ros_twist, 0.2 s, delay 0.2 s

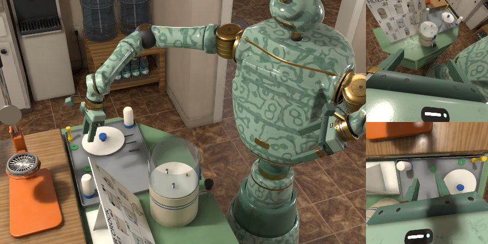R 517 -497 194, 28 -9 -96, -33 -94 -1, 41. L 333 200 440, 26 -70 -66, -94 -35 0, 110. Base. Camera 1227 512 1266, -59 -48 -65, -64 77 2

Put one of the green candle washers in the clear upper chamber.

right_twist: {linear: {x: 0.003, y: -0.031, z: -0.230}, angular: {x: -0.06, y: 0.00, z: -0.37}}
right_gripper: {position: 0.041}
left_twist: {linear: {x: 0.000, y: 0.000, z: 0.000}, angular: {x: 0.00, y: 0.00, z: 0.00}}
left_gripper: {position: 0.110}
cmd_vel: {linear: {x: 0.000, y: 0.000}, angular: {z: 0.00}}
